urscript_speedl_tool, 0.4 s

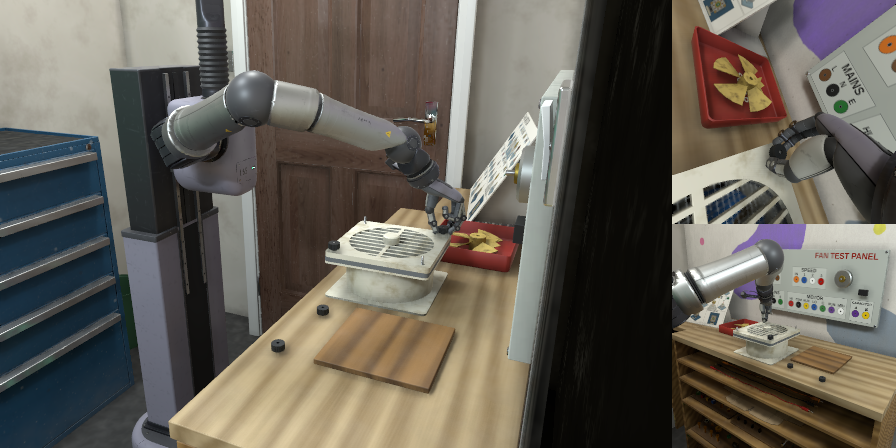R 220 356 1006, 0 100 0, 99 0 16, 15, tips 12 25 104, 20 53 105, 5 54 105, -9 34 51. Base. Camera 463, 0 33 94, 100 0 0

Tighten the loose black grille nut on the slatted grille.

speedl(in_tool([-0.001, 0.001, 0.000, 0.00, 0.01, 1.83]), a=5)
rq_move(255)
set_thumb([0.001, 0.003, 0.000])
set_index([0.000, 0.000, 0.000])
set_middle([0.001, -0.003, 0.000])
set_ring([0.000, 0.000, -0.004])
set_base([0.000, 0.000, 0.000])
